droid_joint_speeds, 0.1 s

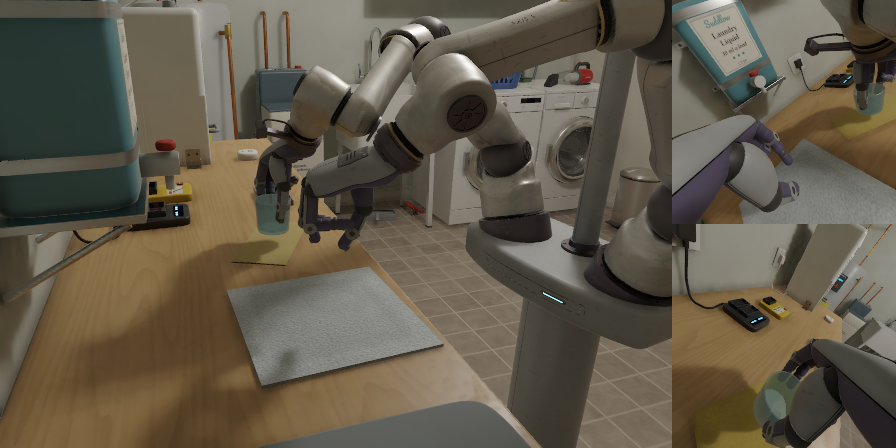R joints -24 48 79 -54 82 138, 607 -179 70, 13 1 -99, 1 -100 0, 55, tips 17 13 137, 26 85 138, 5 84 138, -11 28 71. L joints -15 33 82 3 29 -18, 623 100 119, 3 -21 -98, -88 46 -13, 6, tips 17 -31 137, 24 -71 138, 6 -36 99, -11 -31 88. Camera 904 692 398, -41 -83 -37, -90 44 0

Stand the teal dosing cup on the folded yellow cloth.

[0.02, 0.04, 0.10, -0.03, -0.10, 0.11, 0.62, 0.000, 0.000, 0.000, 0.000, 0.000, 0.000, 0.000, 0.000, 0.000, 0.000, 0.000, 0.000, 0.00, 0.00, 0.00, 0.00, 0.00, 0.00, 0.94, 0.000, 0.000, 0.000, 0.000, 0.000, 0.000, 0.000, 0.000, 0.000, 0.000, 0.000, 0.000]
